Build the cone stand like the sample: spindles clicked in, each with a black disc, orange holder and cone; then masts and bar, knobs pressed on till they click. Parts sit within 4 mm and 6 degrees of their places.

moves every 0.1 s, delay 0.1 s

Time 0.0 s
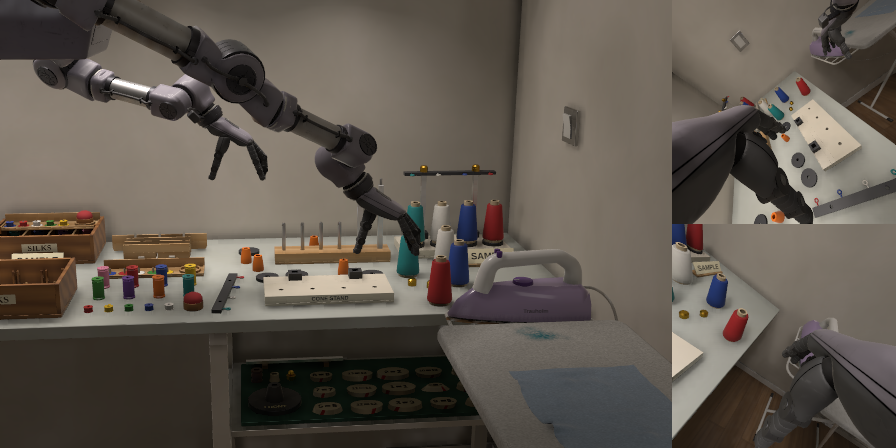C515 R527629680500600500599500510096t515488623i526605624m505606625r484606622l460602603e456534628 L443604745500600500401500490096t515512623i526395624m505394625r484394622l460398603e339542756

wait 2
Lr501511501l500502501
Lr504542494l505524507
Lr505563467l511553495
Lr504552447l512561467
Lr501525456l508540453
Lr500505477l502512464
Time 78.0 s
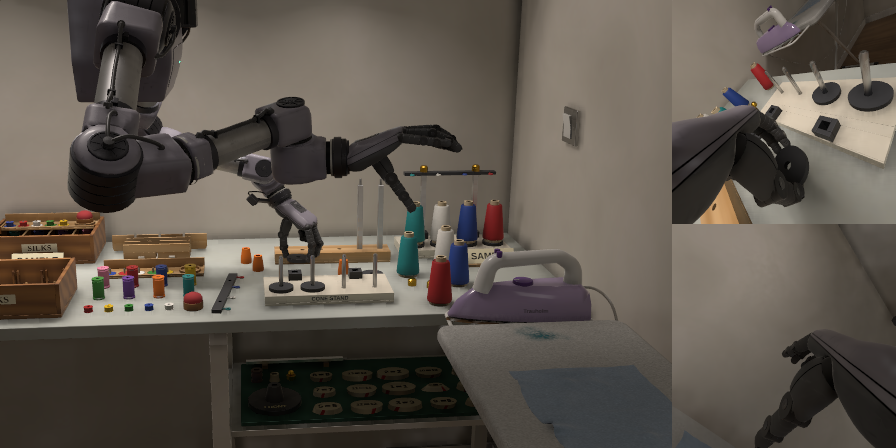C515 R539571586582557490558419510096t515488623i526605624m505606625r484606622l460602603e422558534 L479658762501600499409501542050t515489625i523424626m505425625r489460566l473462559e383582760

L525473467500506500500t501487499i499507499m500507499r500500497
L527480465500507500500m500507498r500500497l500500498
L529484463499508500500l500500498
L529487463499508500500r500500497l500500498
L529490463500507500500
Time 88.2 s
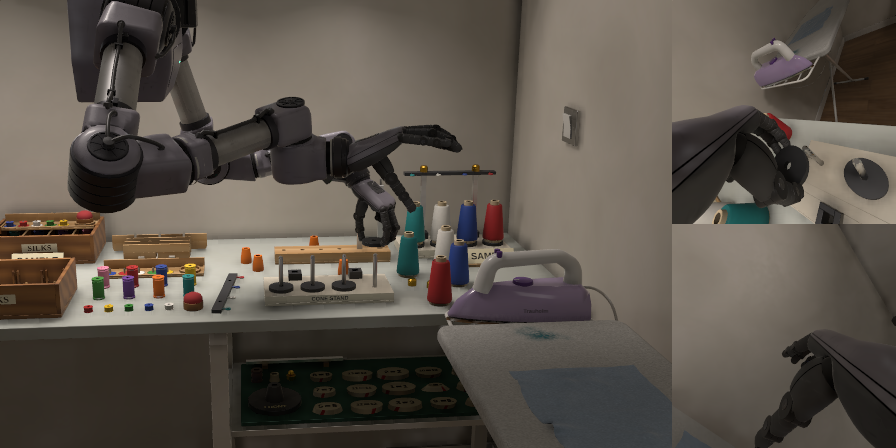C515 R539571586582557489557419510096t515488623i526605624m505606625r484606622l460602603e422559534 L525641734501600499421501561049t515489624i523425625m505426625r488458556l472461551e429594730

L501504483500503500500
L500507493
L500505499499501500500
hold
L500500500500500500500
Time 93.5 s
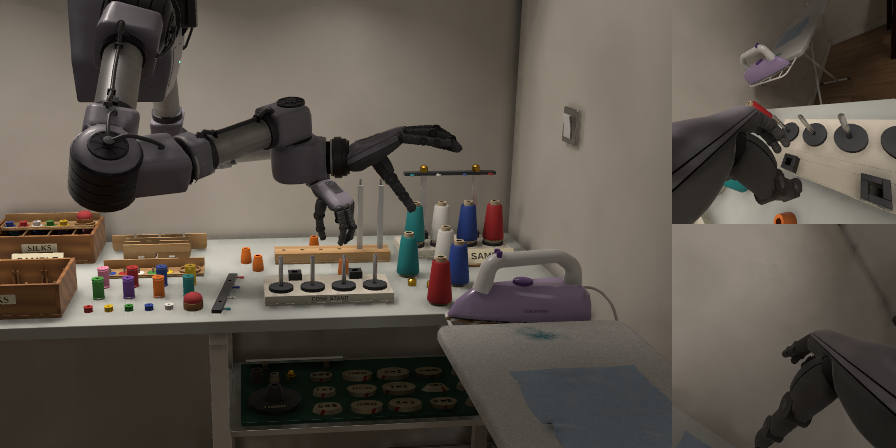C515 R539571586582557490558419510096t515488623i526605624m505606625r484606622l460602603e422558534 L498644751501600499423501563043t515482624i523424626m505424625r489460565l473462559e403590752

L459508532i500498500m500498500l500500501
L460508532501500500500
L460509532
L459509532
L459509532
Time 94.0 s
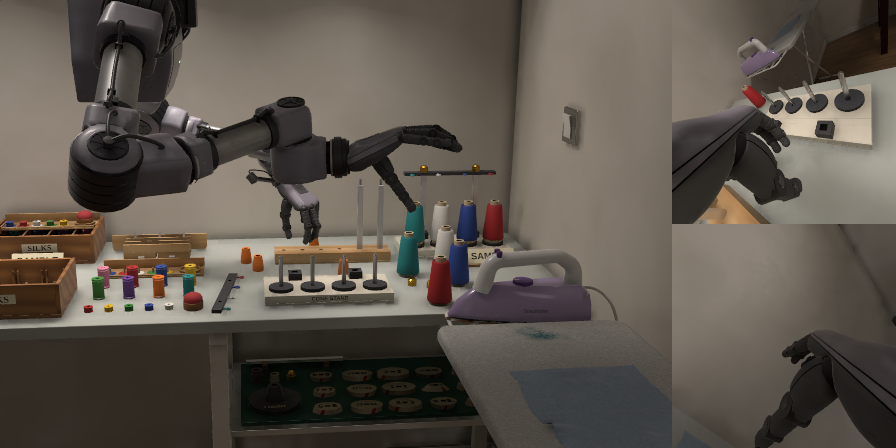C515 R539571586582557490558419510096t515488623i526605624m505606625r484606622l460602603e422558534 L474649770501600500423500563046t515484624i523422625m505422625r489460566l473462559e383568777

L460509532
L459510532
L459510532
L462510530500500501500
L465510528
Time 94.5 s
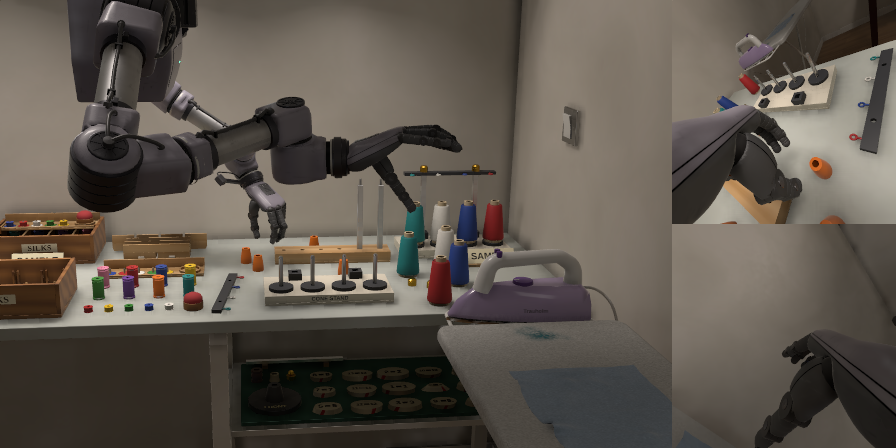C515 R539571586582557490558419510096t515488623i526605624m505606625r484606622l460602603e422558534 L452654788500600501423500563046t515484624i523422625m505422625r489460566l473462559e381548790

L471510522
L478509517
L486509510
L493509504
L498506501
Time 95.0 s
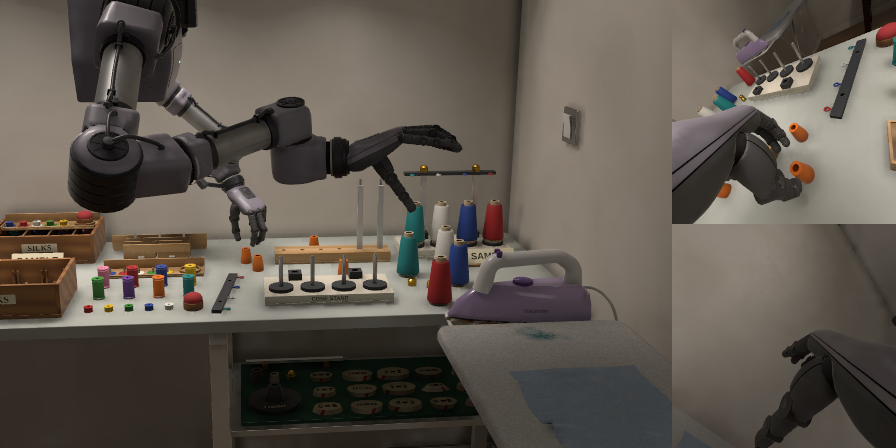C515 R539571586582557489558419510096t515488623i526605624m505606625r484606622l460602603e422558534 L442660796500600500423500563046t515484624i523422625m505422625r489460566l473462559e380548790

hold
hold
hold
hold
L500506499t500496500i500503500m500503500
L500513499t500495500i500505500m500504500
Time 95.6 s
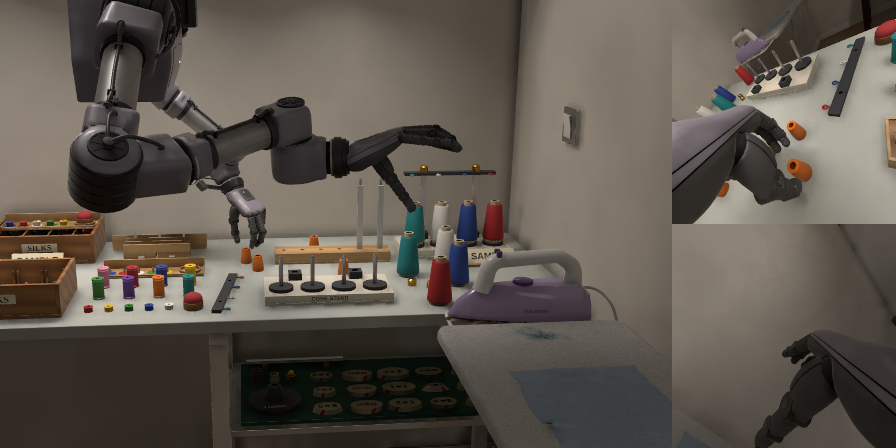C515 R539571586582557489557419510096t515488623i526605624m505606625r484606622l460602603e422558534 L442660796500600500423500563046t515484624i523422625m505422625r489460566l473462559e380548790

L500516499t500495500m500504500
L500516500t500496500i500505500m500504500
L500512500t500496500i500505500m500504500
L500507499t500496500i500505500m500504500
Lt500496500i500505500m500504500
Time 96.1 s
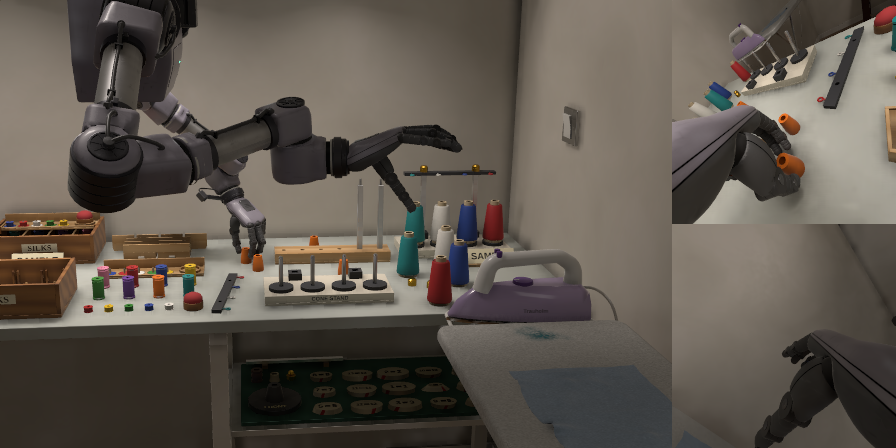C515 R539571586582557489558419510096t515488623i526605624m505606625r484606622l460602603e422558534 L442667795500600500423500563034t515478624i523429625m505428625r489460566l473462559e381558784

Lt500496500i500505500m500504500
Lt500496500i500505500m500504500
Lt500496500i500505500m500504500
Lt500496500i499505500m500504501
Lt500501500i500501500m500504501
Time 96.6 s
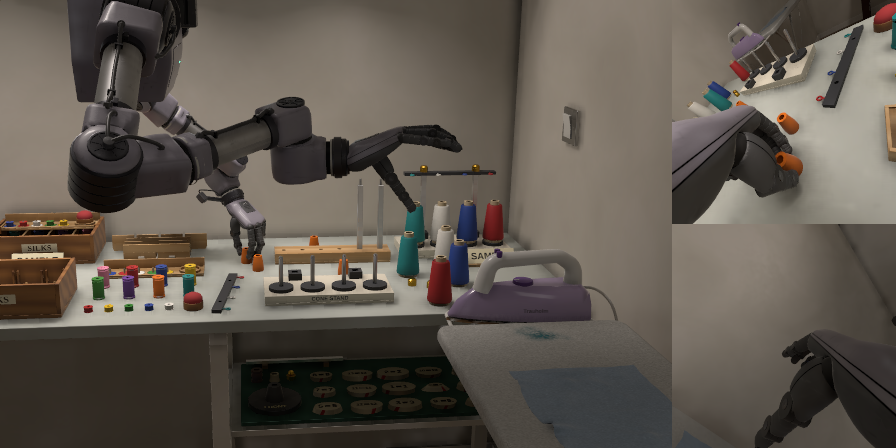C515 R539571586582557489558419510096t515488623i526605624m505606625r484606622l460602603e422558534 L442668795500600500423500563022t515473625i522436626m505435625r489460566l473462559e381559784

Lm500505500
L500500500t500495499i500504499m500501499
L500496500t501488497i499506498m500502498r500500498l500500499
L502491499r500500497l500500497
L506484496t501488497i500506498m500503498
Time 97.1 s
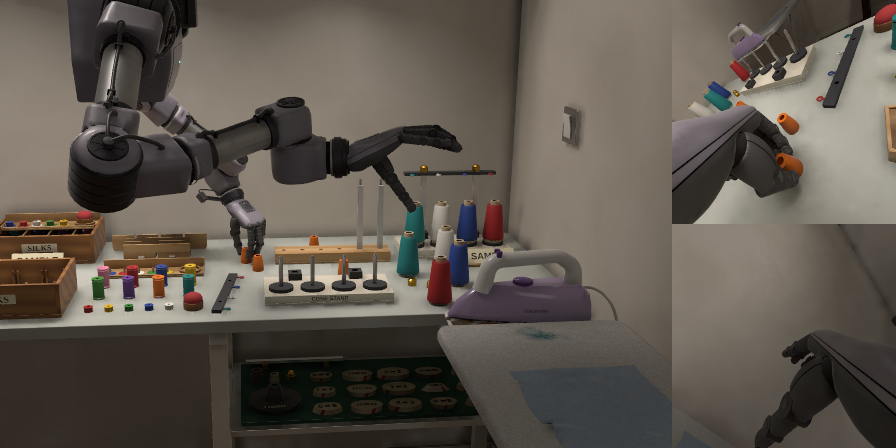C515 R539571586582557489558419510096t515488623i526605624m505606625r484606622l460602603e422558534 L442667795500600500423500563020t515473625i522438626m505437625r489460566l473462559e380558784

L511479492m500504498r500500497
L520475485i499507498m500505498r500500497l500500498
L528475478t502489497l500500498
L534477472t502488497r500500497l500500498
L537479470l500499498
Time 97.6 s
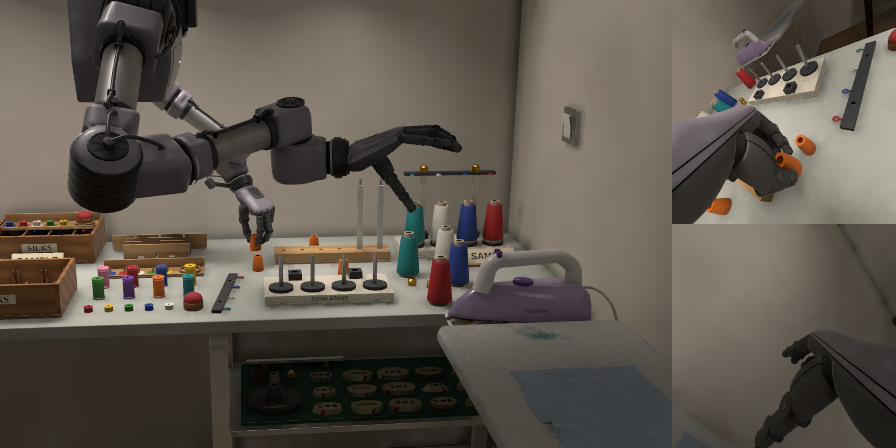C515 R539571586582557489557419510096t515488623i526605624m505606625r484606622l460602603e422558534 L452655788500600501423499563019t514471624i522438625m505437625r489460561l473462555e380548790

L538482470r500499497l500499498
L539484469l500499498
L540487469t502487497i499507498r500499498l500499498
L540488469r500499498
L541488468i499508498
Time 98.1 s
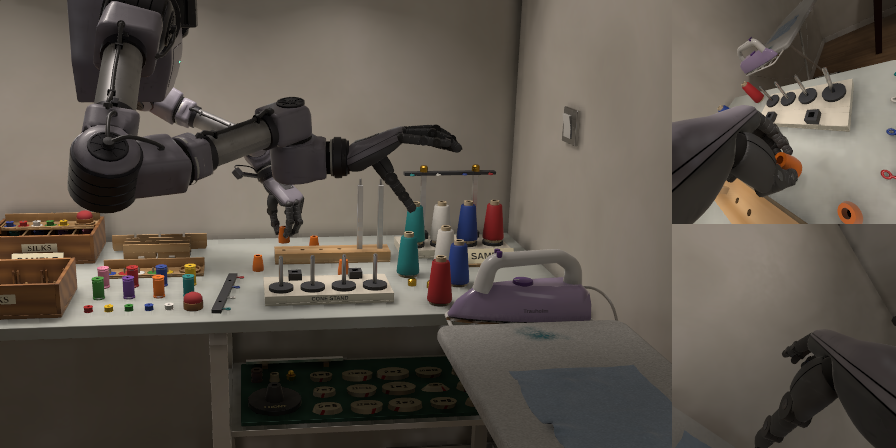C515 R539571586582557489557419510096t515488623i526605624m505606625r484606622l460602603e422559534 L470647773500600500423499563019t515471624i522438625m505437625r488459558l473461552e382561783

L541489468m500506498r500499499l500499499
L540490468
L540490468t502486496r500499500
L540491468
L541491468
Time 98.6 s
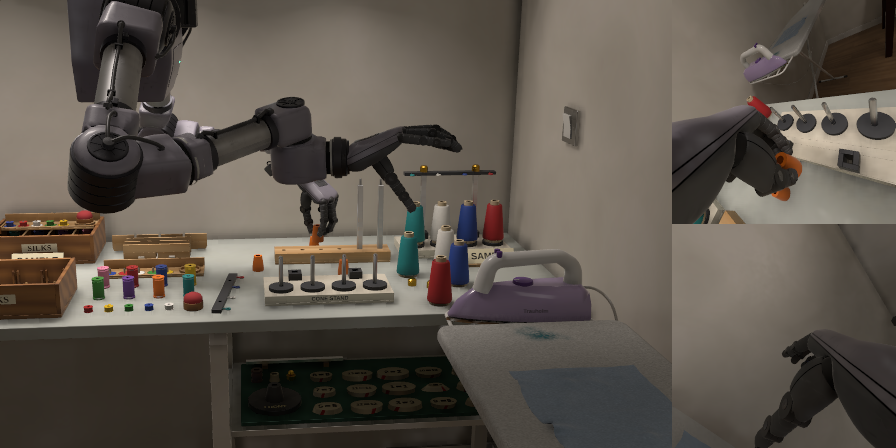C515 R539571586582557489557419510096t515488623i526605624m505606625r484606622l460602603e422559534 L492641755500600500423500563018t515471624i522438626m505437625r488458556l472460551e395584761

L541491468t502485496i499509497
L540492468
L539493469
L536494471
L531496475
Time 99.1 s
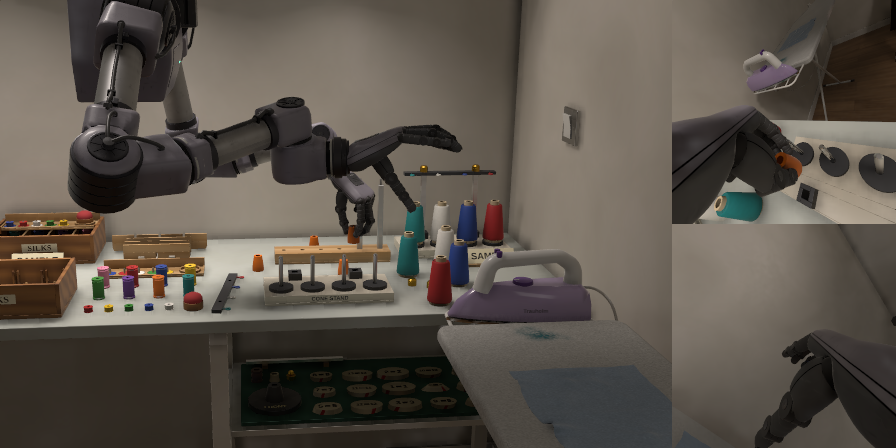C515 R539571586582556489557419510096t515488623i526605624m505606625r484606622l460602603e422559534 L513636738500600500423500563018t515471624i522439626m505437625r488457556l472460551e419595737

L525499480
L515503489
L507506495
hold
hold
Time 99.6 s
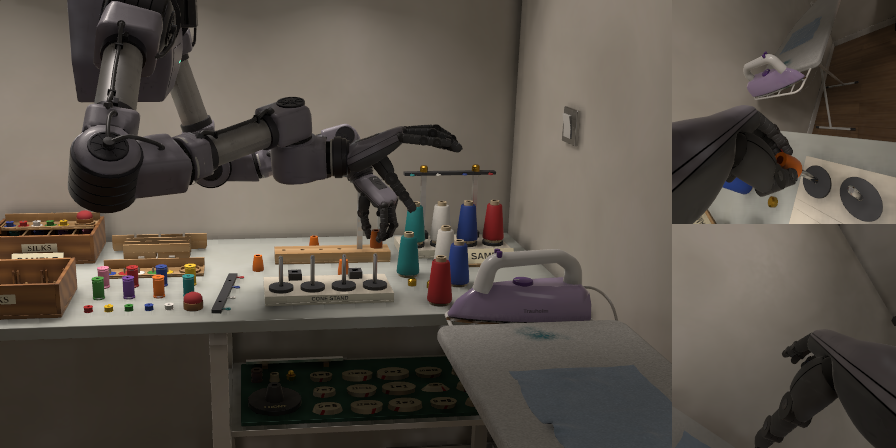C515 R539571586582557489557419510096t515488623i526605624m505606625r484606622l460602603e422559534 L525637729500600500423500563018t515471624i522439626m505437625r488457556l472460551e430594726

hold
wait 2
L499504501
L499508501
L499511501
L500512500
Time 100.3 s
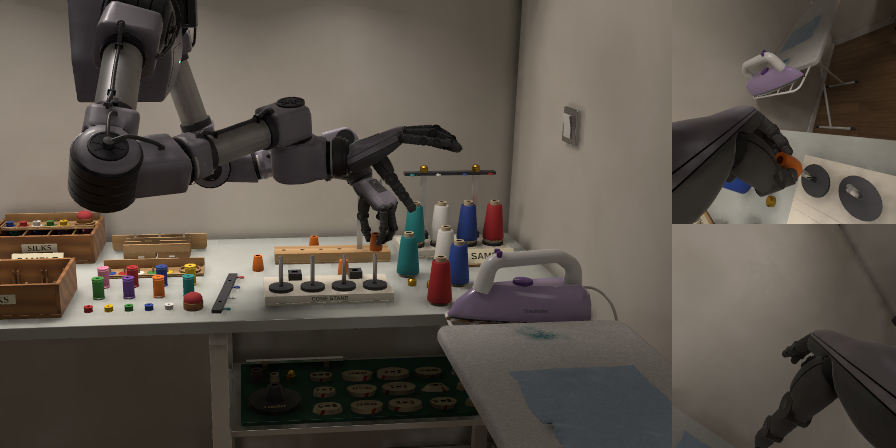C515 R539571586582557489558419510096t515488623i526605624m505606625r484606622l460602603e422558534 L524639729500600500423500563018t515471624i522439626m505437625r488457556l472460551e430594726

L499515500
L500519500
L500525500
L500529500
L500527500
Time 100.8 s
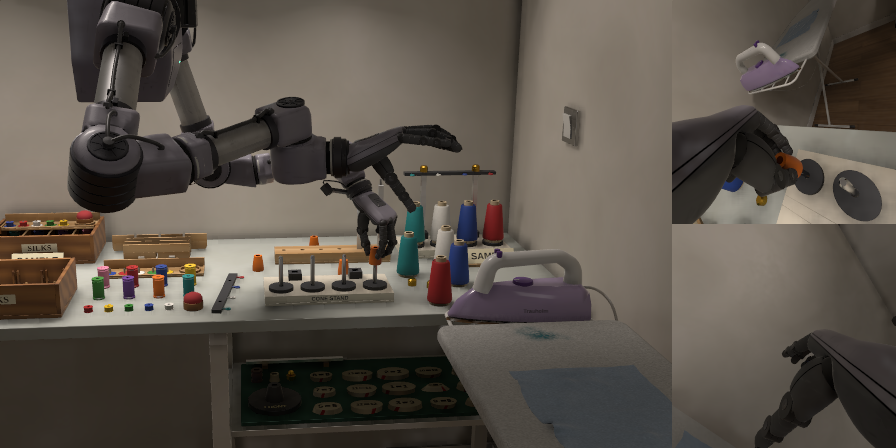C515 R539571586582557489558419510096t515488623i526605624m505606625r484606622l460602603e422558534 L524648729500600500423500563018t515471624i522439626m505437625r488457556l472460551e430594726

L500521500
L500515500
L500510500
hold
hold
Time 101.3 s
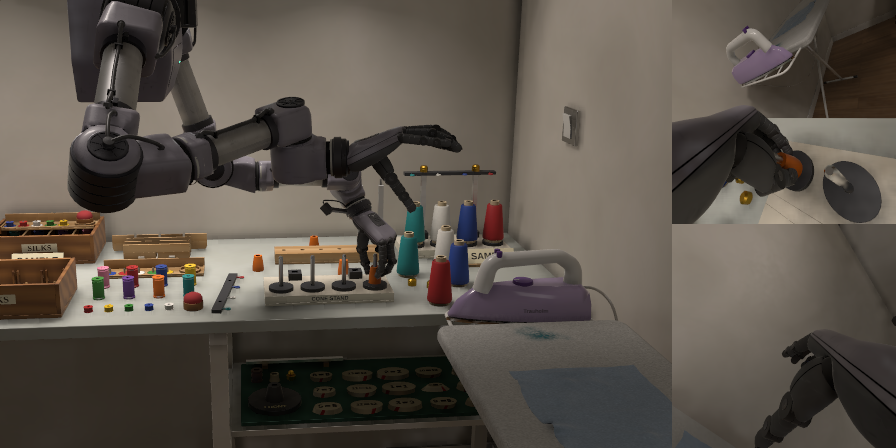C515 R539571586582557489557419510096t515488623i526605624m505606625r484606622l460602603e422558534 L524659729500600500423500563018t515471624i522439625m505437625r488457556l472460551e432594725

L499501500
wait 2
Lt501493498i500504499m500503499
L500500500t500501500i500501500m500501500
L500499500i500499500m500499500
L500498500
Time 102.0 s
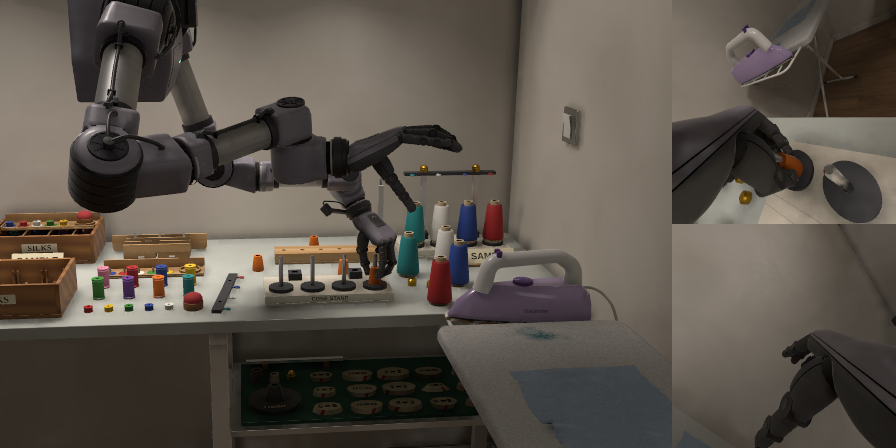C515 R539571586582557489558419510096t515488623i526605624m505606625r484606622l460602603e422558534 L524659729500600500423500563021t515473625i522438626m505436625r488457556l472460551e432594725

L500492500t500500499i500499500m500498500
L500484501t500501500i500499500
L499474503t500505500i501495500m500495500
L497468506t500508500i501490500m500492500r500502505l500501504
L494465515t500510500i501488500m500489500r500501505l501503505
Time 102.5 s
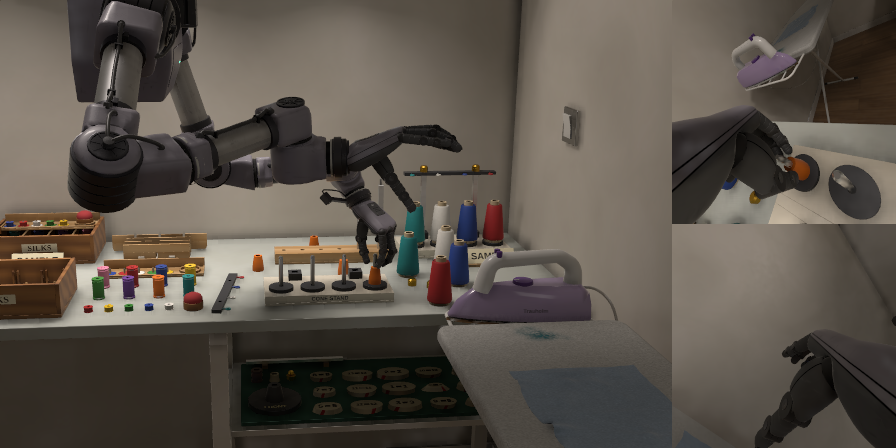C515 R539571586582557489558419510096t515488623i526605624m505606625r484606622l460602603e422558534 L524649730500600500423500563030t515477624i522433626m505431625r488458557l472460551e429595727

L489467525i501490500r500501505l501502506
L485479535r500501505l500501505
L482493541r500501505
L481503544l500500502
L481507544
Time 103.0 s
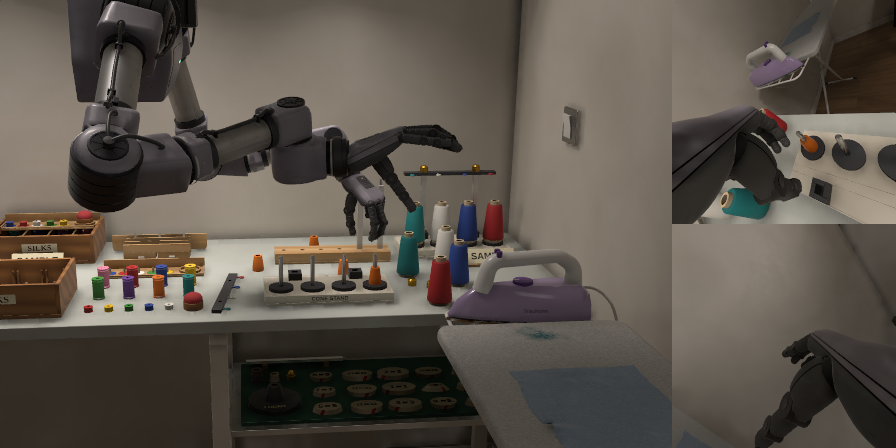C515 R539571586582557490558419510096t515488623i526605624m505606625r484606622l460602603e422558534 L517639746500600501423500563046t515484624i523423626m505423625r489460565l473462559e423593741

L481513544
L482518541
L485525534
L488530527
L493529516
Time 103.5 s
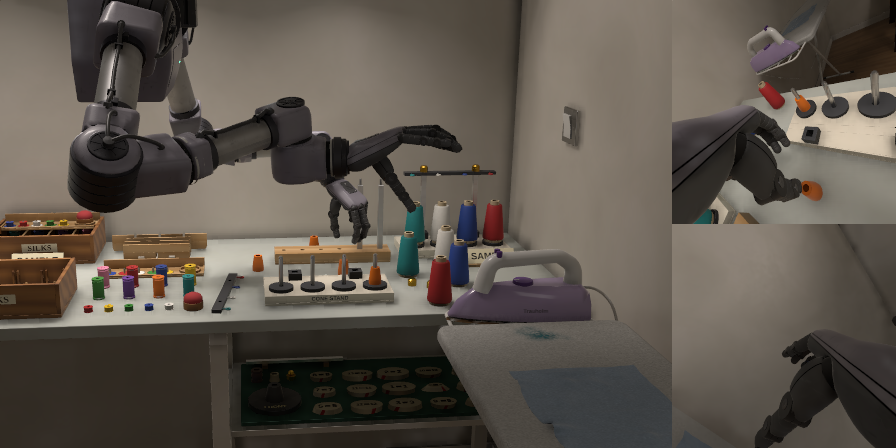C515 R539571586582557490558419510096t515488623i526605624m505606625r484606622l460602603e422558534 L508649768500600500423500563046t514484624i523423626m505423625r489460566l473462559e416586759

L497526508
L499520503500499500500
L499513501
L500505500
hold
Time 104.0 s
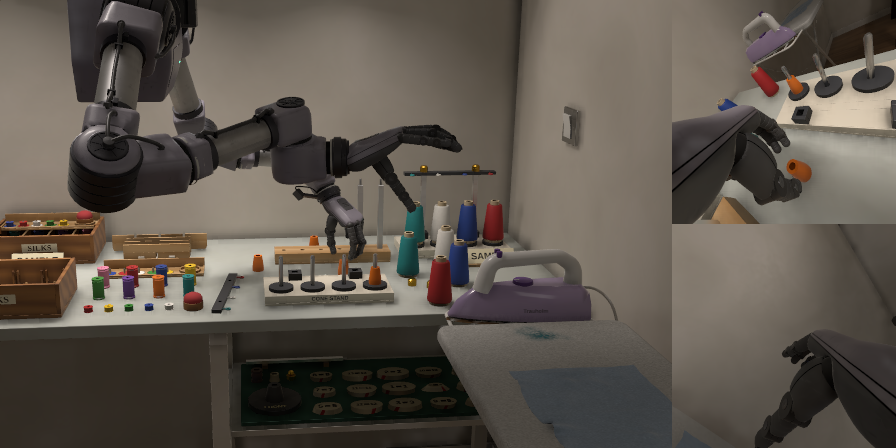C515 R539571586582557489558419510096t515488623i526605624m505606625r484606622l460602603e422558534 L506660771500600500422500563046t514484624i523423626m505423625r489460566l473462559e419587758

hold
hold
hold
L500507500500501500500t501496500i500504500m500503500
L500513500t501495500i499506500m500505500
L500516499t500495500i499506500m500505500
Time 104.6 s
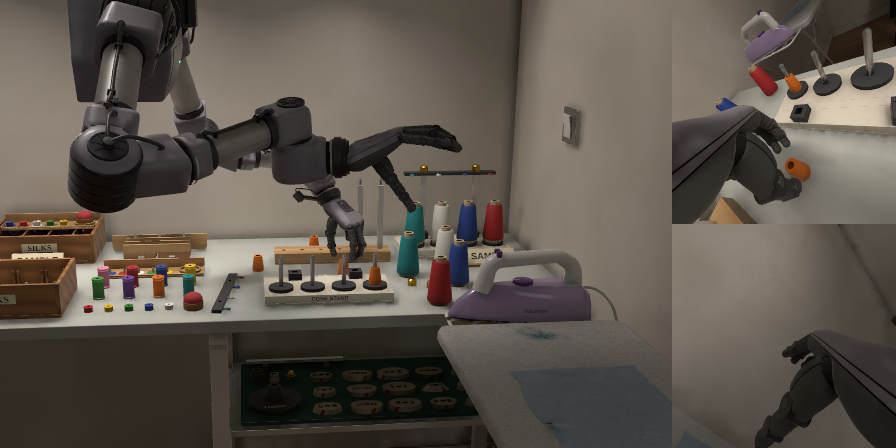C515 R539571586582557489557419510096t515488623i526605624m505606625r484606622l460602603e422558534 L506663771500600500423500563041t515482624i523426626m505425625r489460566l473462559e421587757

L500515500t500496500i499506500m500505500
L500511500t500496500i499506500m500505500
L500507500t500496500i499507500m500505500
Lt500496500i499507499m500505500
Lt500496500i499507499m500505500
